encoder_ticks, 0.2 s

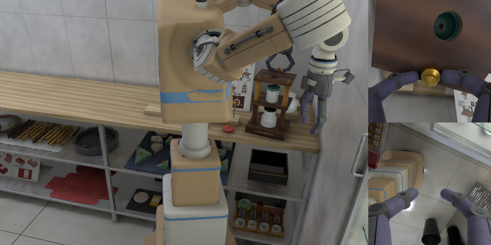R joints 148 54 -123 137 -78 33 -105, 265 -332 421, 0 0 -100, 3 -100 0, 33, tips 0 -25 146, 0 24 147. L joints 107 42 -119 79 -75 15 116, 442 391 287, -1 0 -100, -98 18 1, 30, tips 0 24 130, 0 -23 131. Torso joints 646. Base. Camera -110 -1034 838, 6 87 -49, 100 -7 0
3735,2666,654,3611,1156,2429,855,33,0,-25,146,0,24,147,3263,2521,696,2945,1192,2224,3368,30,0,24,130,0,-23,131,646,0,0,2048

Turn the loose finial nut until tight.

3733,2667,653,3612,1157,2426,856,33,0,-26,146,0,24,147,3262,2524,694,2950,1199,2219,3718,30,0,24,130,0,-22,130,647,0,0,2048
